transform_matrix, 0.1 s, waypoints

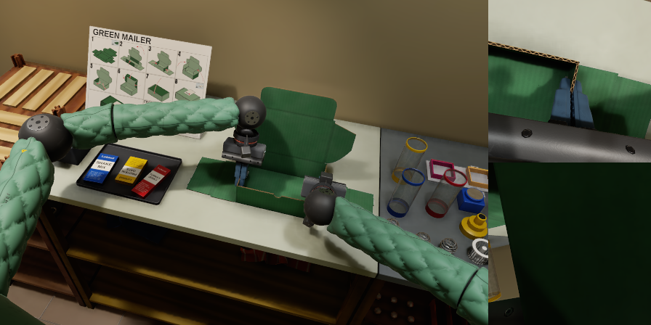R 863 -266 64, 89 3 -45, -4 100 0, 2. L 776 -40 57, -34 -1 -94, -3 100 0, 2. Base. Camera 44 -240 896, 68 18 -71, 29 -96 4
right matrix: -0.446 -0.036 0.894 0.863 -0.013 0.999 0.033 -0.266 -0.895 0.003 -0.446 0.064; gripper: 0.002
left matrix: -0.941 -0.035 -0.337 0.776 -0.033 0.999 -0.012 -0.040 0.338 0.000 -0.941 0.057; gripper: 0.002
base: 0.000 0.000 0.000

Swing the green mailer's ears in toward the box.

right matrix: -0.420 -0.037 0.907 0.862 -0.018 0.999 0.032 -0.267 -0.907 -0.003 -0.421 0.059; gripper: 0.000
left matrix: -0.945 -0.039 -0.326 0.776 -0.036 0.999 -0.015 -0.040 0.326 -0.003 -0.945 0.057; gripper: 0.000
base: 0.000 0.000 0.001
